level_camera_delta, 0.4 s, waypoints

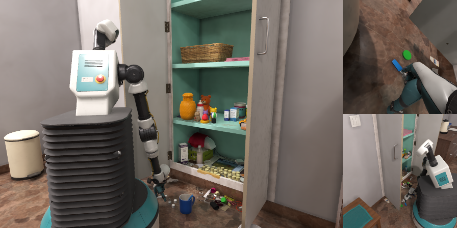R -88 831 1326, 22 96 -15, -54 25 80, 71, tips 15 -12 123, 15 105 124, 6 43 74, -10 40 66, -21 39 59. Camera 860, 0 19 98, 100 2 0

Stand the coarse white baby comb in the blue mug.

R468500490491480510501t500500501i502500500m500500500r500500499l500500500
